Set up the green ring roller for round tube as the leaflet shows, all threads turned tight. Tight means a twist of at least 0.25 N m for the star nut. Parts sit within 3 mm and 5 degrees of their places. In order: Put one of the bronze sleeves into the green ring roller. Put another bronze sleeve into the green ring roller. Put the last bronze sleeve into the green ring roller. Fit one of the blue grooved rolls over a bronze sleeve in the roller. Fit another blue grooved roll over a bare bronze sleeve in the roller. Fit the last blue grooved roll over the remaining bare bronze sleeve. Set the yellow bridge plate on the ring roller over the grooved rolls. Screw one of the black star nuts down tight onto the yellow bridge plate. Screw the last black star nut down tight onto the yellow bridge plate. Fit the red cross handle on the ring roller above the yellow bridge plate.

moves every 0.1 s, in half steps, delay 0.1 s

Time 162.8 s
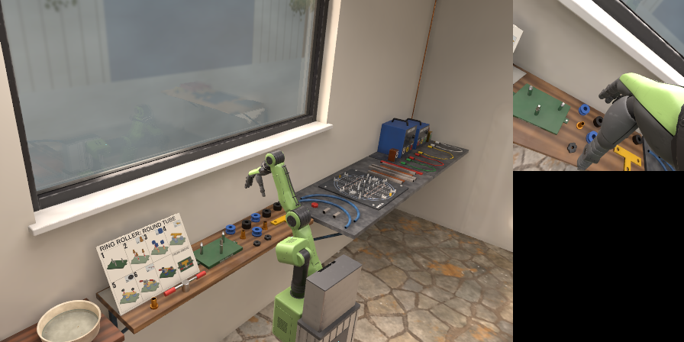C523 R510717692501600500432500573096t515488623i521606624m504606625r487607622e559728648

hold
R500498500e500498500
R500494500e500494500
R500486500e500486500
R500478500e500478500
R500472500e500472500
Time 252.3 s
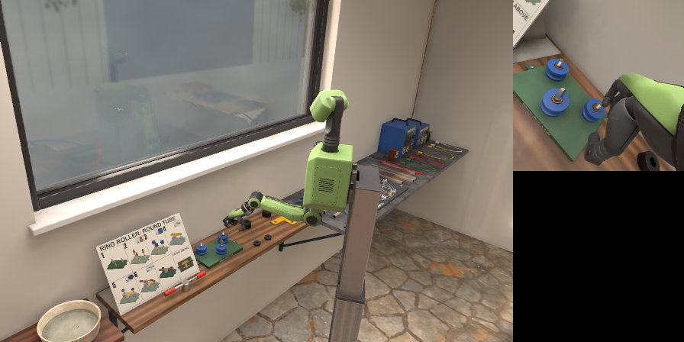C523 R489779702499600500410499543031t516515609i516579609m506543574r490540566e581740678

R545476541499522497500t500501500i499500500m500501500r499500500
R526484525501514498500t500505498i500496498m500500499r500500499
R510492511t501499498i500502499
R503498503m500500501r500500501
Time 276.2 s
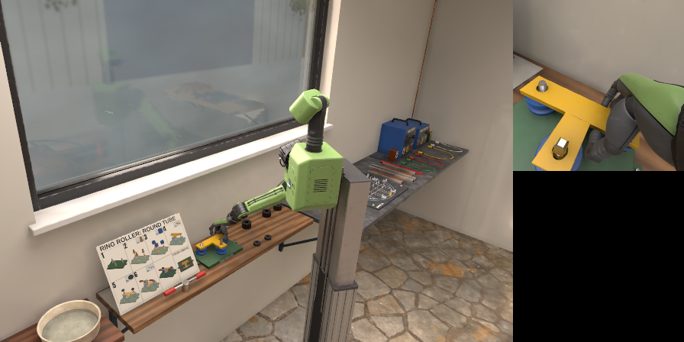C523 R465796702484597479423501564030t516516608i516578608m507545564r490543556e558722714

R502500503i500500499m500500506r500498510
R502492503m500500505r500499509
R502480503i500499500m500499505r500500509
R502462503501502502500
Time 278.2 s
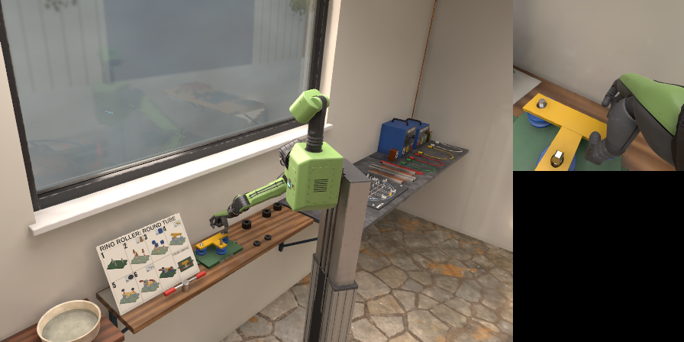C523 R465784703481596481425498566031t516515608i516579609m507543574r490540566e558715722

Rt498478515i499522514
Rt497478509i501516507
Rt499486502
Rt500494500i501504499
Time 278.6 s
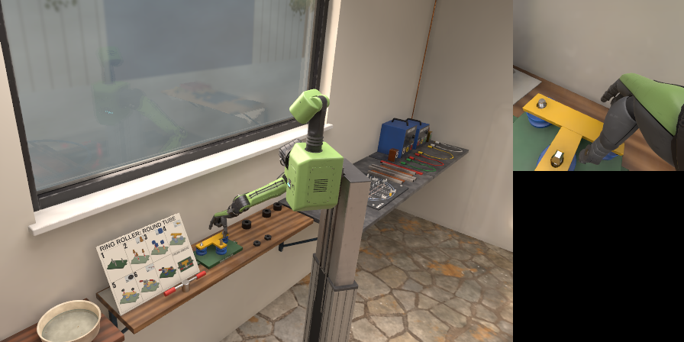C523 R465784703481596481425498566067t515491624i515602625m507543574r490540566e558715722

Rt500497499
hold
hold
R506496495503496498500t500510502i500492502
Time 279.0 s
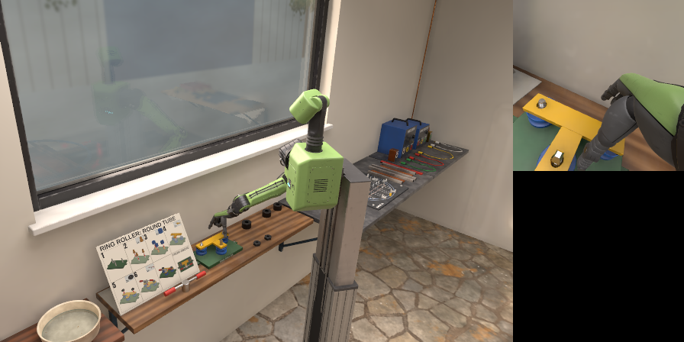C523 R465784703481596481425498566072t515488623i515606624m507543574r490540566e558715722

R515490490506490495500t500515502i500489502
R528484483512482493500t500514501i500489501
R537480479515476490500i500488500
R541476475515474490500i499490500
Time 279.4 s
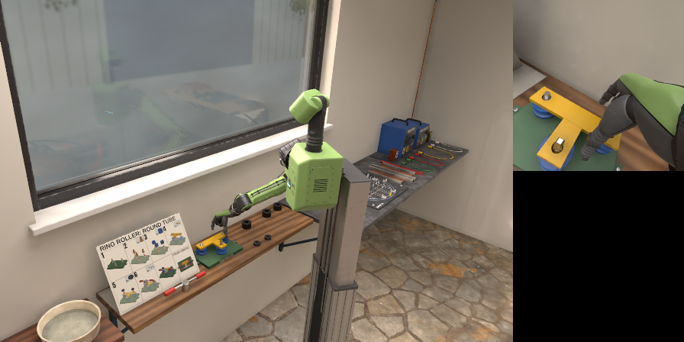C523 R469782701487598486419497559052t515501625i515594626m507543574r490540566e560714723

R546476474517472489500i499489500
R547474473517472489500t500501498i500496500
R546476474514474489500t500508500i500497500
R537482479511478491500t500505500i501496500m500500499
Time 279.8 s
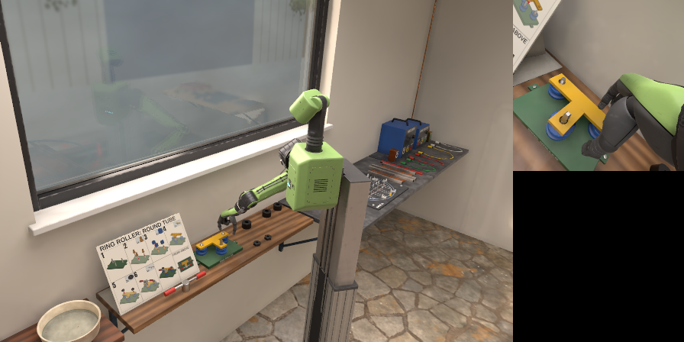C523 R479776695497600497408499539042t515506625i515583626m507543574r490540566e563708727

R526488487508484494500t500514500i501485499m500500497r500500498
R514494492t500502500i500499500m499500500r500500501
Rt500503500i500499500m500500501r500500501
Rt500497500i499508500m500500502r500500501
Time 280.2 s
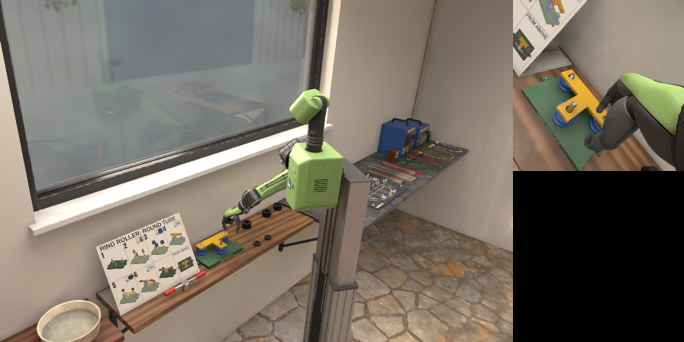C523 R483774694500600500405500533030t515514625i515576626m506543573r490540566e564706728

R500500500500500500500i500504500
B499500500
B491500497
B477500491
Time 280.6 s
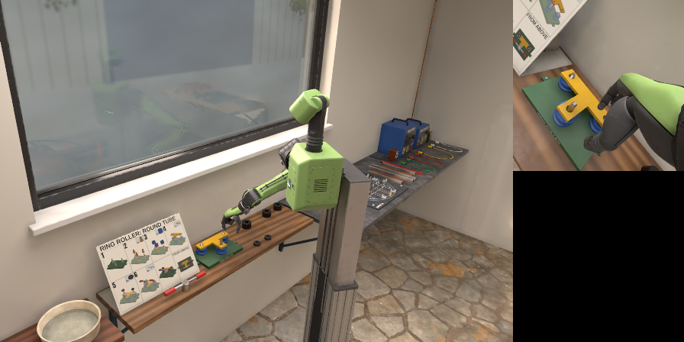C523 R483774694500600500405500533035t515512625i515581626m506543574r490540566e565706728

B461501485
B449501481
B442501479
B442501480
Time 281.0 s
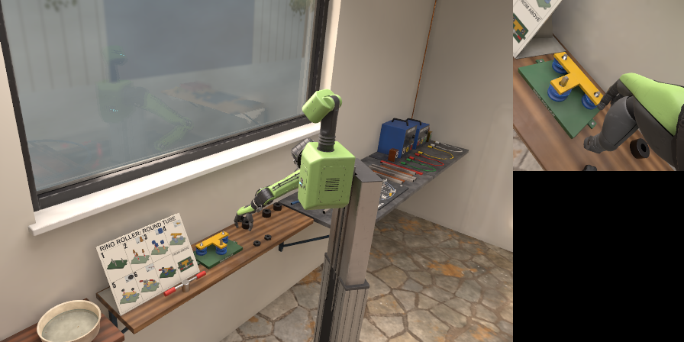C523 R502775701500600500407500537035t515512625i515581626m506543574r490540566e582706731

R497500500 B449501481
B461500485
R493502498 B477500491
B492500500
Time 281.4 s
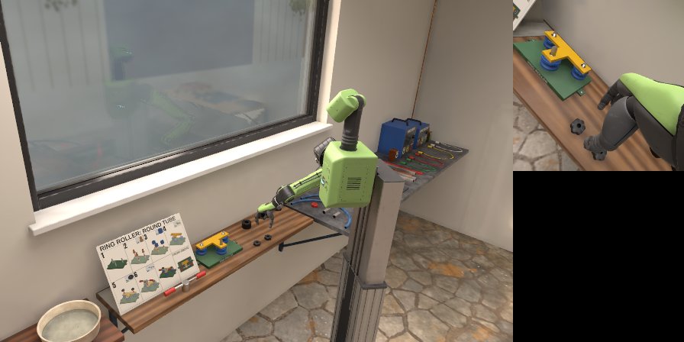C523 R526774709499600500409499541035t515512625i515581626m506543574r490540566e608706736

B500500515
B501500534
R496500496 B501500551
B500500562
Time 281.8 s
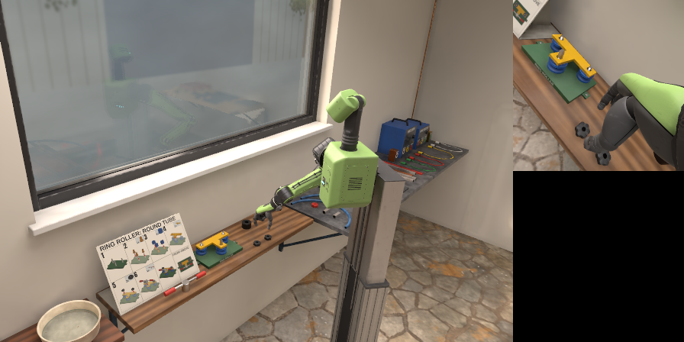C523 R521775704500600500407500536035t515512625i515581626m506543574r490540566e607706736

B500500567
R499500498 B499500564
B500500555
B500500539
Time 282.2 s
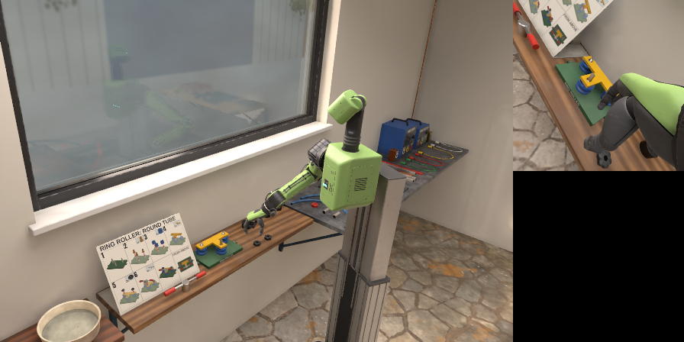C523 R509774684500600500401500517035t515512625i515581626m506543574r490540566e584707731

R504500503 B500500521
hold
hold
hold
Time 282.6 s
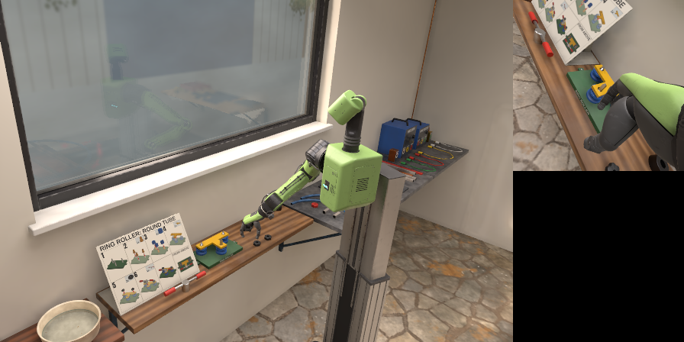C523 R507774680500600500401500513035t515512625i515581626m506543574r490540566e580707730

R498500501
hold
hold
hold
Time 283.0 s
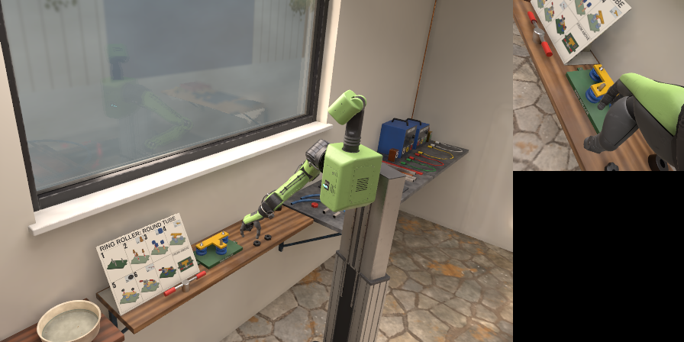C523 R507774680500600500401500513035t515512625i515581626m506543574r490540566e580706731

R502506508502494499500
R504512516504486500500
R506520529506476499500
R510526537508470498500
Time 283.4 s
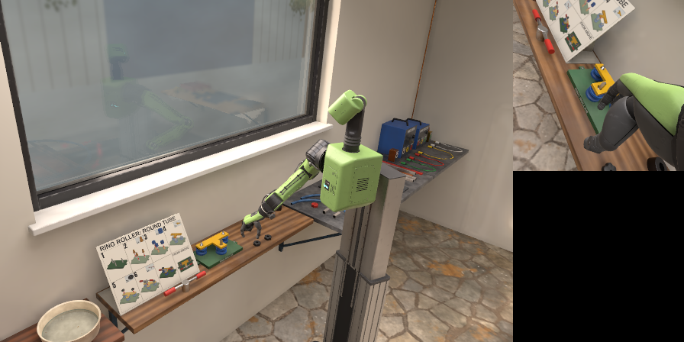C523 R508777684500600503400500504035t515512625i515581626m506543574r490540566e579702734

R514530545507466496500
R515530546507466496500
R516532548506464495500
R516534553504464495500
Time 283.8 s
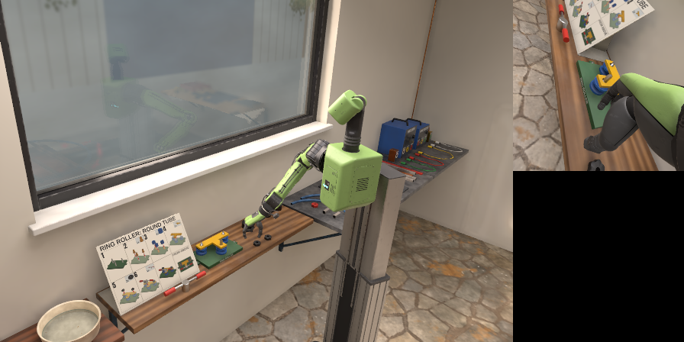C523 R510782692501600507401502483035t515512625i515581626m506543574r490540566e576694738

R519536560502466495500
R521536568499466494500
R523538571494472496500
R524536569488478499500
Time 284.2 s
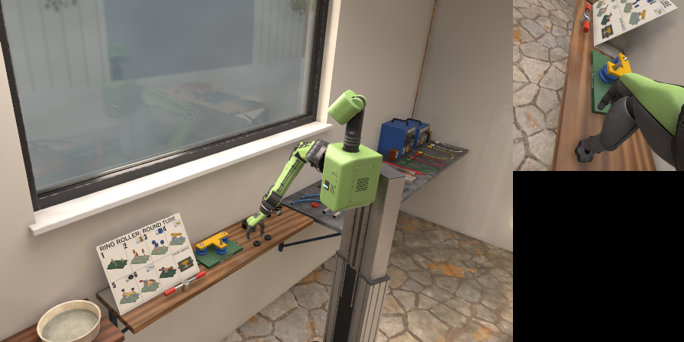C523 R514790705503600509409506459035t515512625i515581626m506543574r490540566e572685742

R521528550487488502500
R515518529490494503500
R507508510495498503500
hold
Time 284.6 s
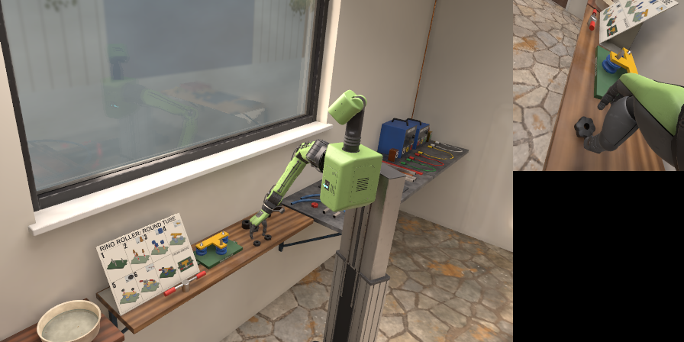C523 R518795714501600501412501452035t515512625i515581626m506543574r490540566e575686742

R499500498
R499500498
hold
R499504498500506500500
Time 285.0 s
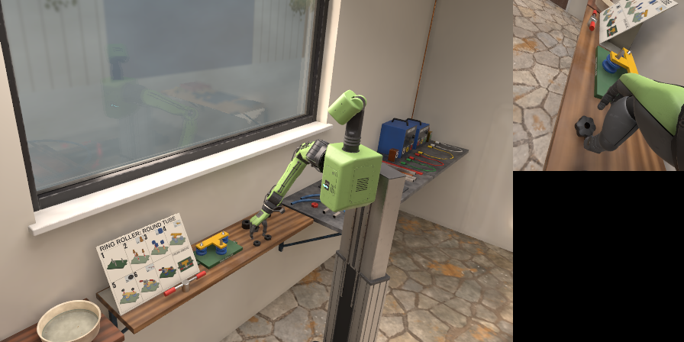C523 R518795714501600501412501452035t515512625i515581626m506543574r490540566e575686741

R499510498498512501500
R501520497498522501500
R499528498500528500500
R499536498501532502500
